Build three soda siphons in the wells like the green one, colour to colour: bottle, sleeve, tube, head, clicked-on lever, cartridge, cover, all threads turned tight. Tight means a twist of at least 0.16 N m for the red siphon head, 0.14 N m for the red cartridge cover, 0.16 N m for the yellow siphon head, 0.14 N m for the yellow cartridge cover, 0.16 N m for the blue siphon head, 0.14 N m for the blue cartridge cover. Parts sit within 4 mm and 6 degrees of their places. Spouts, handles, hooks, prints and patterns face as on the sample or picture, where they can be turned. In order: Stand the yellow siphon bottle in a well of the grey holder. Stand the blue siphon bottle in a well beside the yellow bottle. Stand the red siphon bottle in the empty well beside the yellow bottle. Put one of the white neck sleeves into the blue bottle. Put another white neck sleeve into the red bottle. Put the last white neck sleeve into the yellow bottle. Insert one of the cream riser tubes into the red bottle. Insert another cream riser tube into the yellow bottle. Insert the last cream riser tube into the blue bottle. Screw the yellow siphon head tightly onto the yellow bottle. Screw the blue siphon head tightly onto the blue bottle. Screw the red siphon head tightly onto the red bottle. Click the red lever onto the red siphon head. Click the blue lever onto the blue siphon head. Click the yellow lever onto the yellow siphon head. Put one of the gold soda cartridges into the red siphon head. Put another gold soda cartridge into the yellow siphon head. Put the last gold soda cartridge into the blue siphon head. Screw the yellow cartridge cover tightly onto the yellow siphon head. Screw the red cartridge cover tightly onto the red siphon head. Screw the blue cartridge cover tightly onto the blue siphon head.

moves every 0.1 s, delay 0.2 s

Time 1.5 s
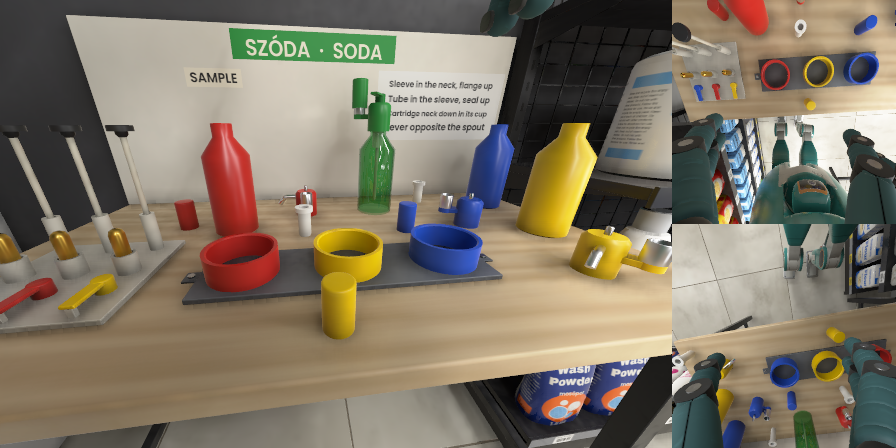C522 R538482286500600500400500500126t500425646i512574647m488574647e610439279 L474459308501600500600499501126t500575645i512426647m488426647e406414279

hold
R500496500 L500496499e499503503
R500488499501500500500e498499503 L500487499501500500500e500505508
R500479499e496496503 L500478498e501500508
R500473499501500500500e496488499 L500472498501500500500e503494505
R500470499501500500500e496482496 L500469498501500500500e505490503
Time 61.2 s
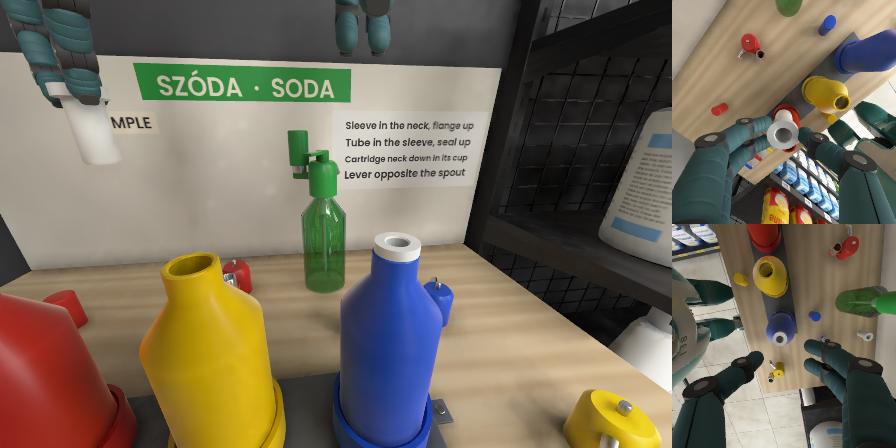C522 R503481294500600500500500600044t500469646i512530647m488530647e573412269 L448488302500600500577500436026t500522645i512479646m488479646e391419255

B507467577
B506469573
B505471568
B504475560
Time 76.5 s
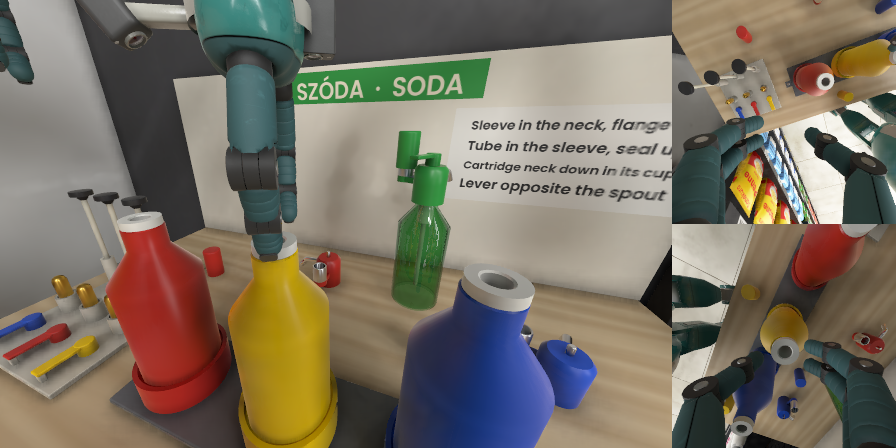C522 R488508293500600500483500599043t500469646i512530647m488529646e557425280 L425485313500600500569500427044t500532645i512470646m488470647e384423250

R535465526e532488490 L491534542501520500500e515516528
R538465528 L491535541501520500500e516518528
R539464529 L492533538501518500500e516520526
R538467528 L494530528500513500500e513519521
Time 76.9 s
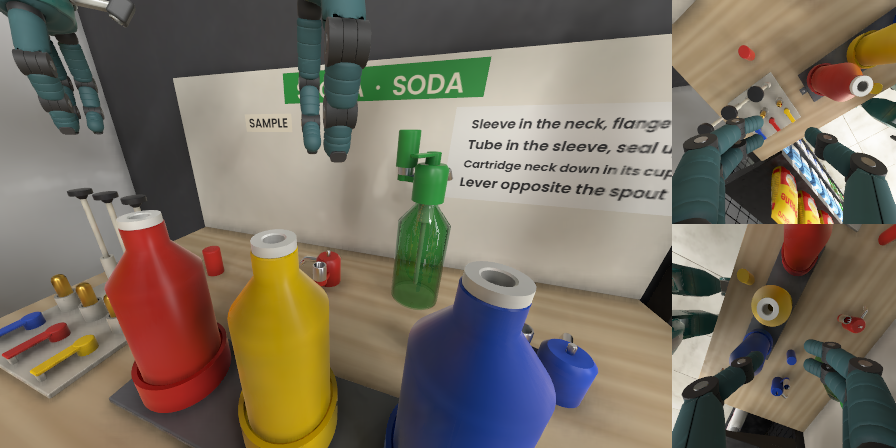C522 R501494302500600500483500599043t500469646i512530647m488529646e570420276 L422497329500600500548500412045t500532645i512470646m488470647e390430262

R537470527500499500500 L496523519501509500500
R530478522 L497513509501505500500
R522487516 L499505503
R512495509
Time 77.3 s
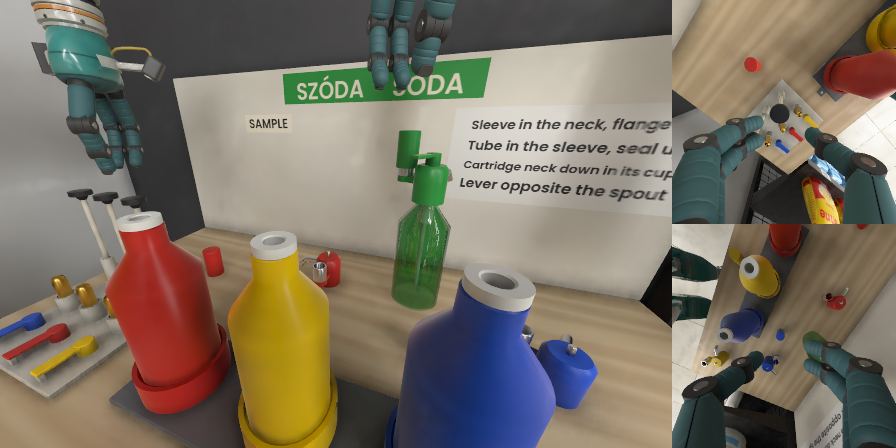C522 R516482313499600500483500598043t500469646i512530647m488529646e580419273 L420507338500600500535500406045t500532645i512470646m488470647e394437269

R505500504
L500500500
hold
hold
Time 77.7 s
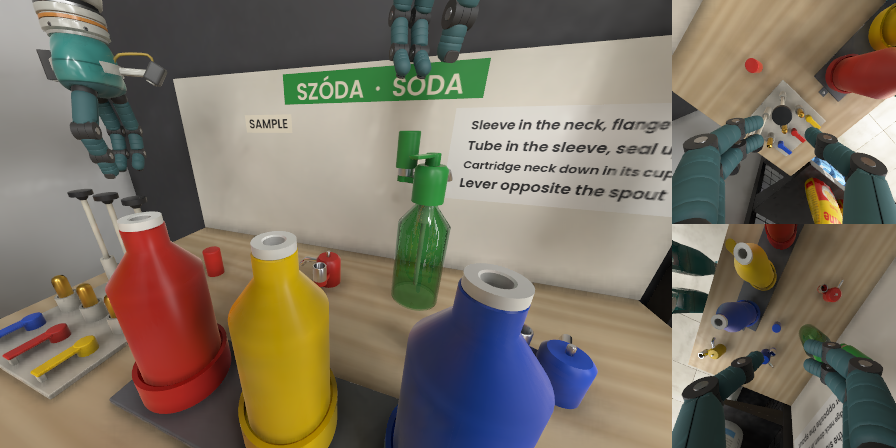C522 R520481316500600500483500598043t500469646i512530647m488529646e581420272 L420508338500600500535500406045t500532645i512470646m488470647e394437269

L501510501
L501521502
L501528501
L500527501t500496500i500504500m500504500
L500519500t500488500i500511500m500511500
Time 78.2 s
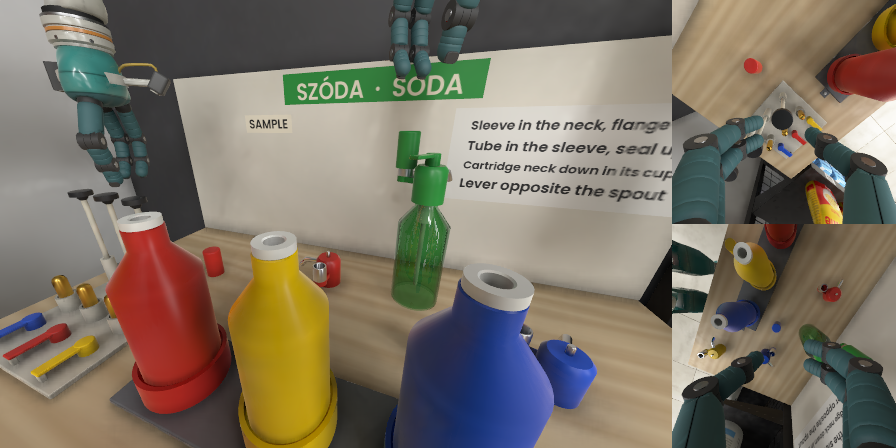C522 R520481316500600500483500598043t500469646i512530647m488529646e581420273 L420513338500600500535500406045t500532645i512470646m488470647e394440270

R500500500 L500509500t500497500i500502500m500502500
Lt500498500i500502500m500502500
Lt500496500i500505500m500505500
Lt500495500i500505500m500505500
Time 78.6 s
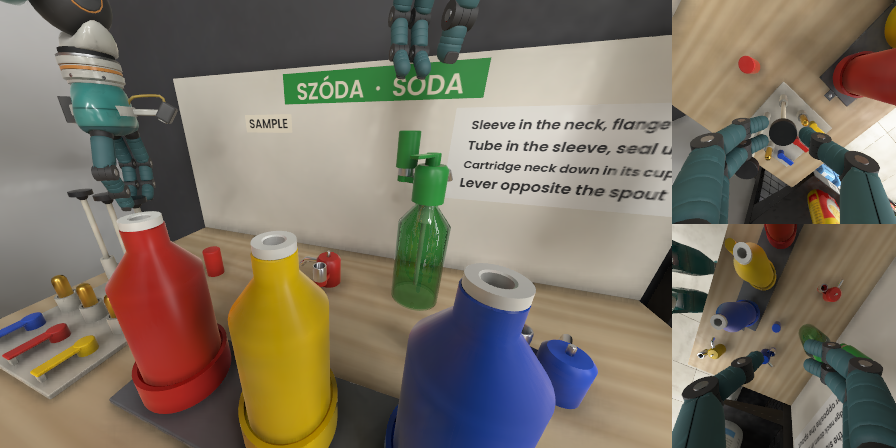C522 R520481316500600500483500598043t500469646i512530647m488529646e581420272 L420520339500600500535500406034t500526645i512475646m488475647e394443271

Lt500495500i500505500m500505500
Li500502500
Lt500495498i500504499m500504499
Lt500491497i500506498m500507498
Li500507498
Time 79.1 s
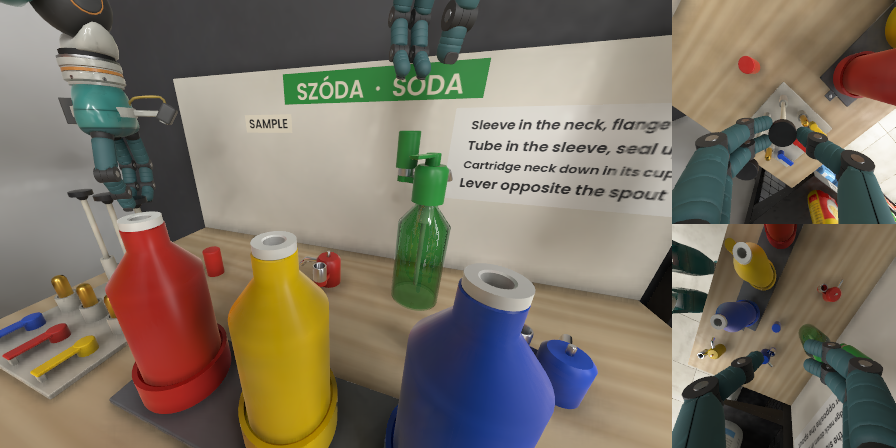C522 R520481316500600500483500598043t500469646i512530647m488529646e581420273 L420520339500600500535500406024t500521645i512480647m488479647e394443271

L500498500t500491497i500507498m500508498
L500490500
L501481500t500491497i500507498
L500472500
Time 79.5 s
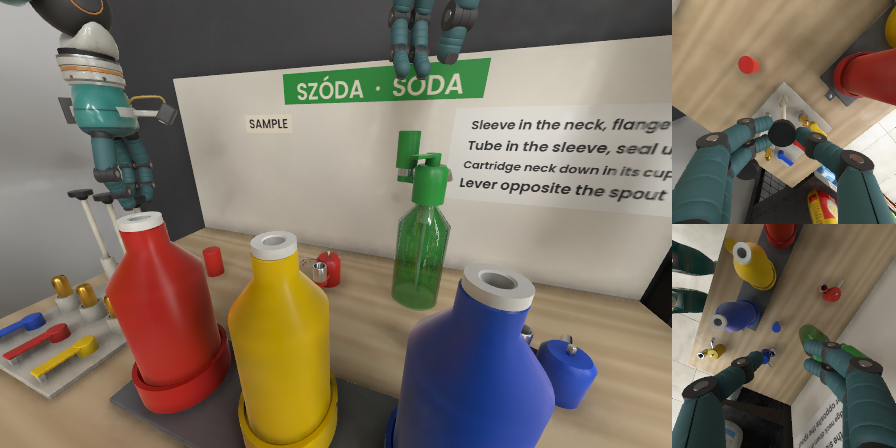C522 R520481316500600500483500598043t500469646i512530647m488529646e581420272 L420519339500600500535500406022t500520645i512480646m488480647e394442271

L500466500e503484496
L500465500
L502465498500501500500
L507465490500503500500
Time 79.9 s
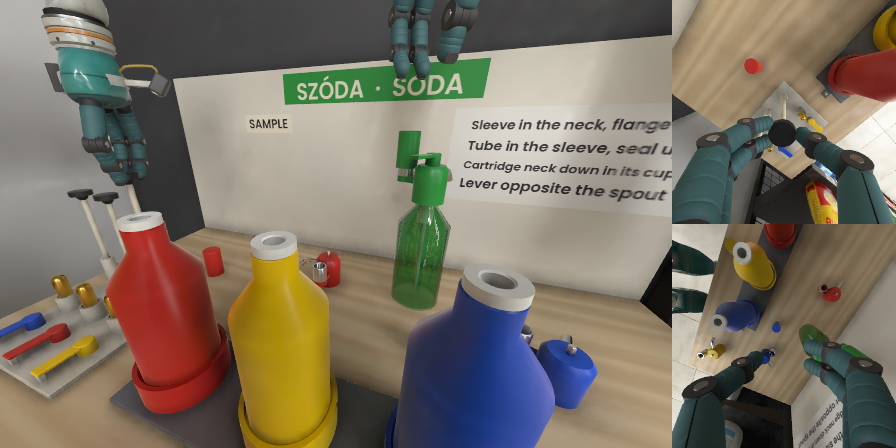C522 R520481316500600500483500598043t500469646i512530647m488529646e581420273 L420505339500600500535500406022t500520645i512481646m488480647e394436269

L514464481500506500500
L519465475500507500500
L520465472499508500500
L521465471499508500500e498480485
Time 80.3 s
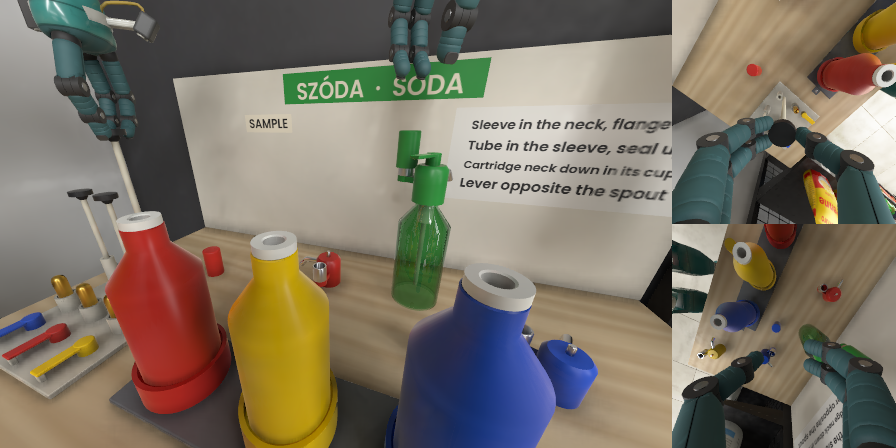C522 R520481316500600500483500598043t500469646i512530647m488529646e581420272 L425492333500600501529501404022t500520645i512481646m488480647e392429264

L522465470499508500500
L522466470499509500500
L522466470500509500500
L522467469500509500500
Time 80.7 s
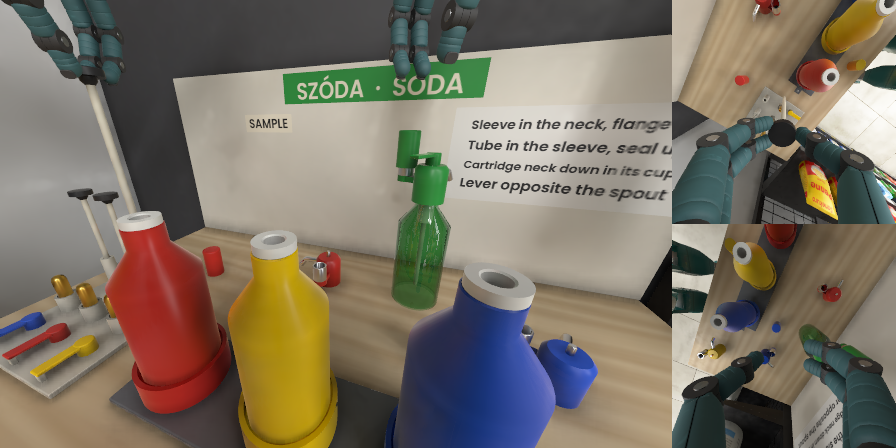C522 R520481316500600500483500598043t500469646i512530647m488529646e581420273 L434477320500600500517500401022t500520645i512481646m488480647e392421258

L521469471499508500500
L518475475499507500500e504486490
L514484481499505500500
L508493489500503499500
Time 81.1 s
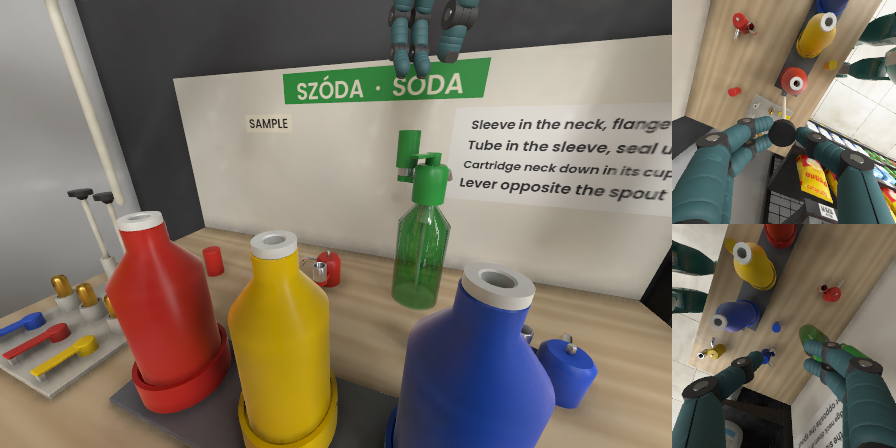C522 R520481316500600500483500598043t500469646i512530647m488529646e581420273 L443463307500600500504500400022t500520645i512481646m488480647e392415253

L504499496
hold
L500500500
hold
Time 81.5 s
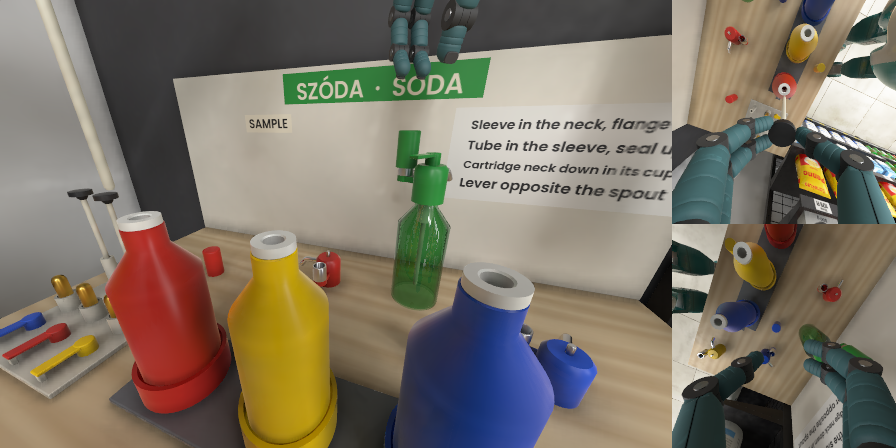C522 R520481316500600500483500598043t500469646i512530647m488529646e581420273 L446460303500600501501501400022t500520645i512481646m488480647e392414252

hold
L506507500
L511513501
L511516501
L507515501
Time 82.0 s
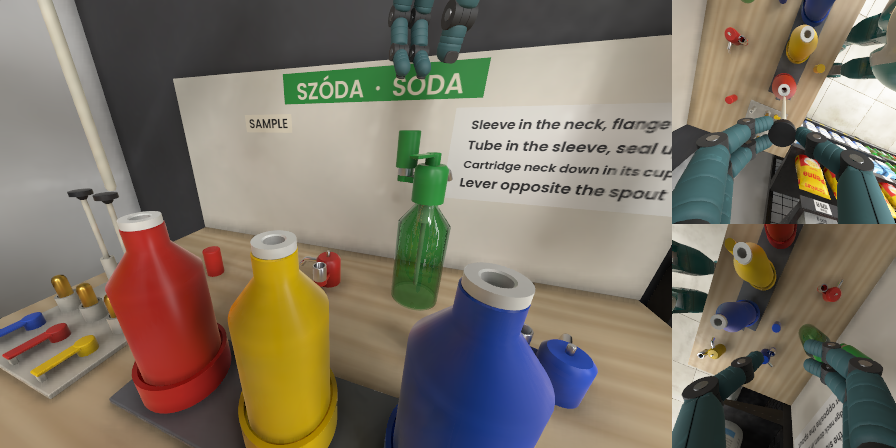C522 R520481316500600500483500598043t500469646i512530647m488529646e581420273 L448463303500600500500500400022t500520645i512481646m488480647e393415253

L503515500
L501517500
L500524500
L500532500e497507504
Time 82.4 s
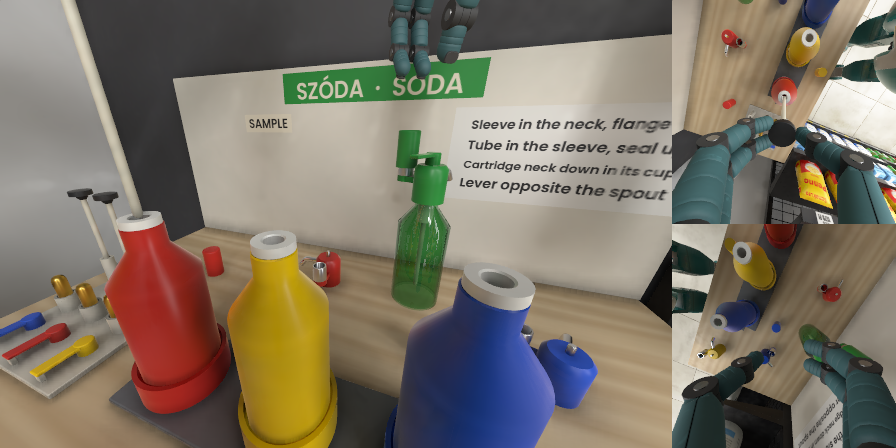C522 R520481316500600500483500598043t500469646i512530647m488529646e581420273 L450469303500600500500500400022t500520645i512481646m488480647e393416255

L500537499
L501538499
L500539499
L500539500
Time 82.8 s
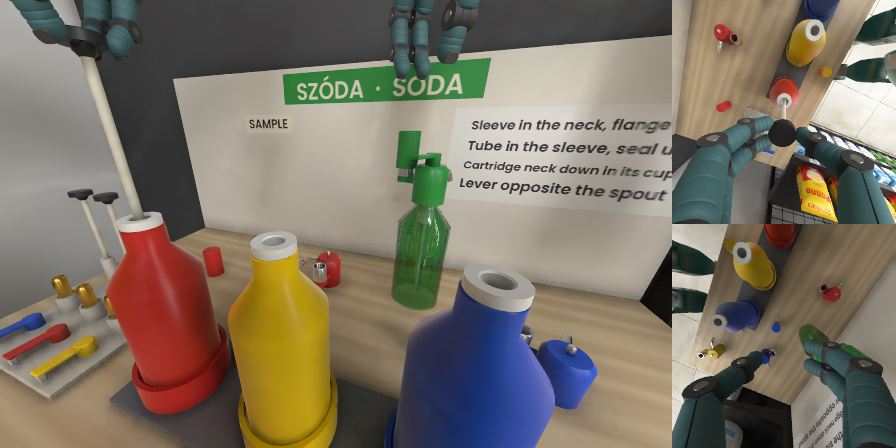C522 R520481316500600500483500598043t500469646i512530647m488529646e581420272 L450483303500600500501500400022t500520645i512481646m488480647e391421257

L500539500e499510507
L501539499
L501535499
L500530499
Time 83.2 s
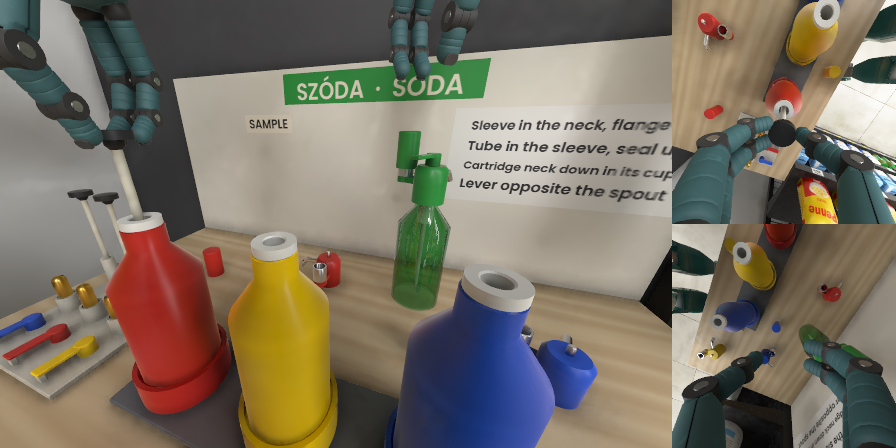C522 R520481316500600500483500598043t500469646i512530647m488529646e581420272 L450500303500600500501500400022t500520645i512481646m488480647e391426261

L500522500
L500514500
L500508500
hold
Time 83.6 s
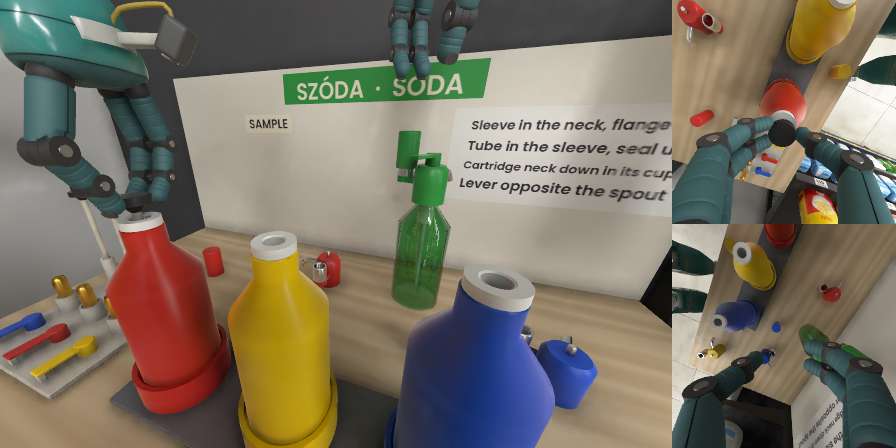C522 R520481316500600500483500598043t500469646i512530647m488529646e581420272 L451512303500600500501500400022t500520645i512481646m488480647e391430263

L500501500
hold
hold
hold
Lt500496499i500503499m500504499
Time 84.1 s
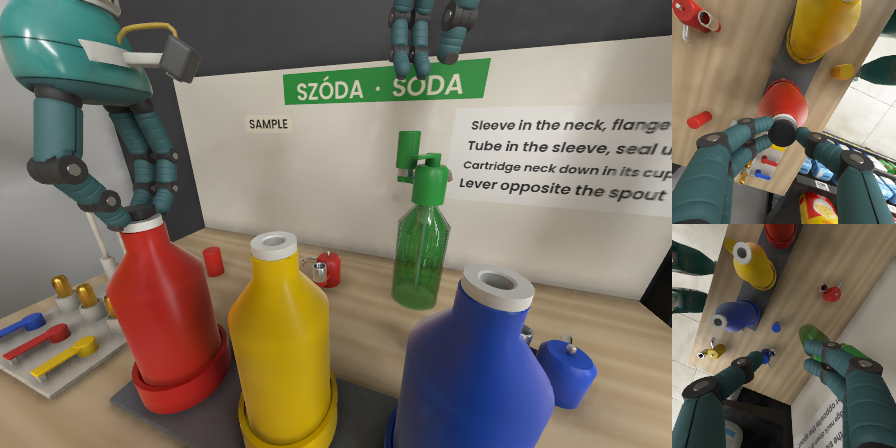C522 R520481316500600500483500598043t500469646i512530647m488529646e581420272 L451513303500600500501500400022t500520645i512481646m488480647e391430264

Lt500499500i500501500m500501500
Lt500502500i500498500m500498500
Lt500503500i500497500m500497500
Lt500504500i500496500m500496500
Lt500507500i500493500m500493500
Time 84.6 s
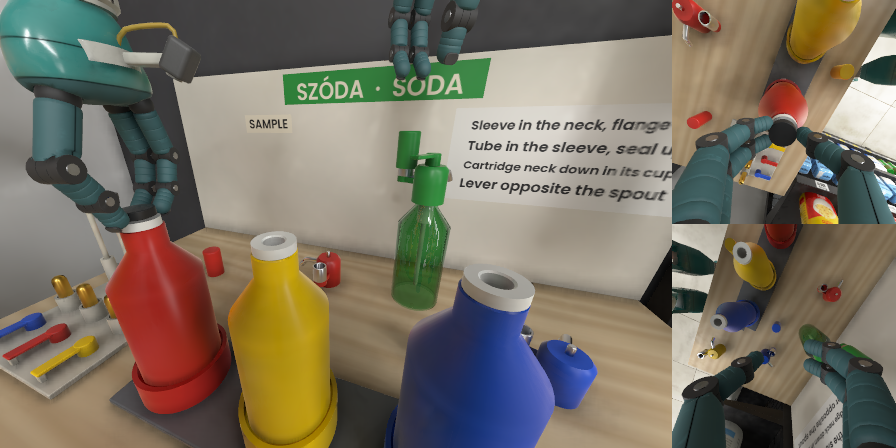C522 R520481316500600500483500598043t500469646i512530647m488529646e581420272 L451513303500600500501500400026t500522645i512479646m488479647e391430264

hold
hold
hold
hold
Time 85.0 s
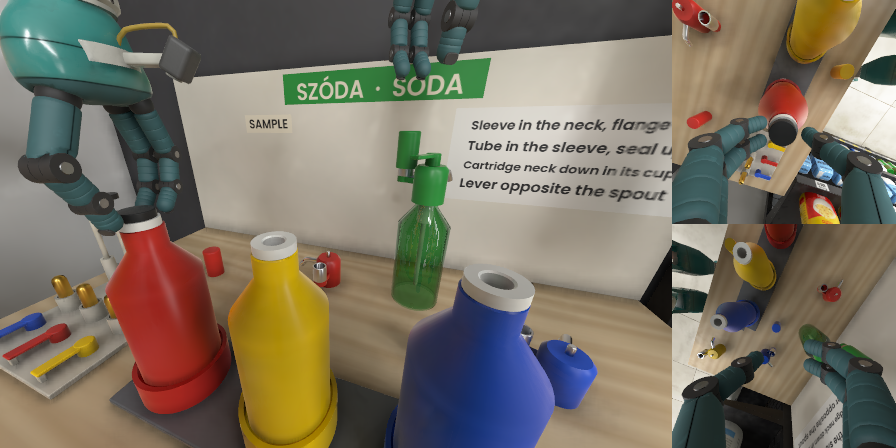C522 R520481316500600500483500598043t500469646i512530647m488529646e581420272 L451513303500600500501500400039t500529645i512473646m488472647e391430264

hold
hold
R494496506 L500491500
R487492514 L500482500500498500500t500502500i500497500m500498499e500490494
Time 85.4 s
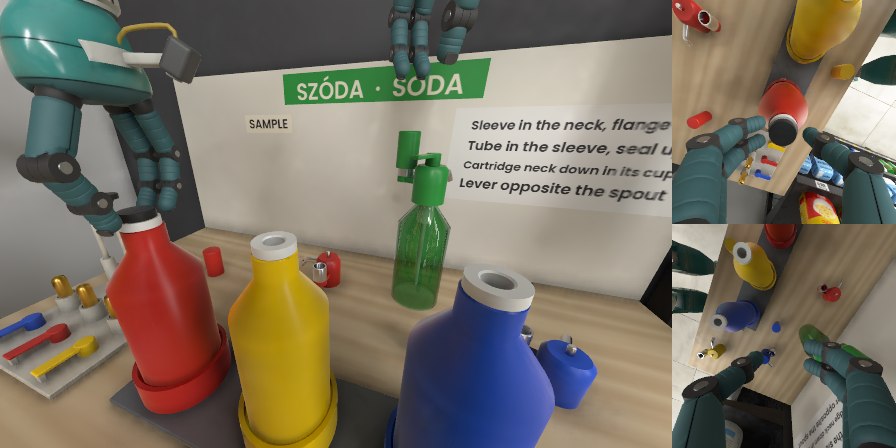C522 R520481316500600500483500598043t500469646i512530647m488529646e581420272 L451513303500600500501500400040t500529645i512472646m488472647e391430264

R477492525 L500479500500486500500e502488494
R469495534 L500480500499474501500i500498500m500498500e503488495
R465499538 L500483500499469501500e503490496
R465501539 L500485500500470500500e503490495
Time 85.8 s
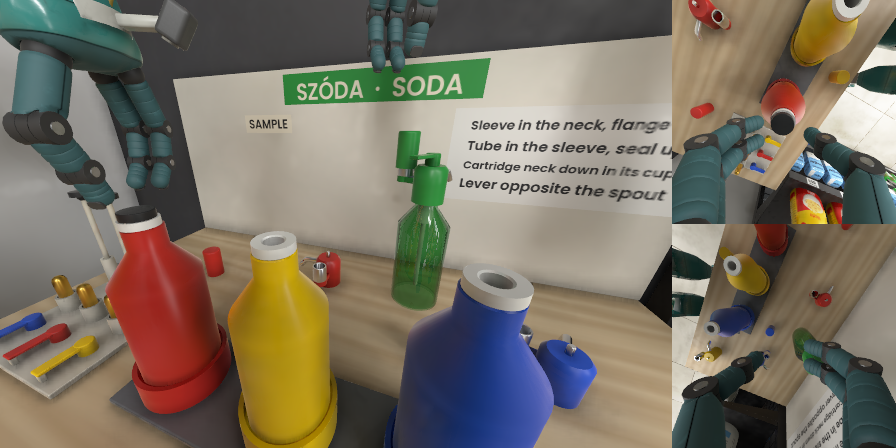C522 R509478328500600499483501598043t500469646i512530647m488529646e568422278 L451504303500600500526500403044t500531645i512470646m488470646e392426261

R471505533 L499490500500479500500
R478507524 L500495500500490500500
R487507515 L501499500500496500500
R496504507
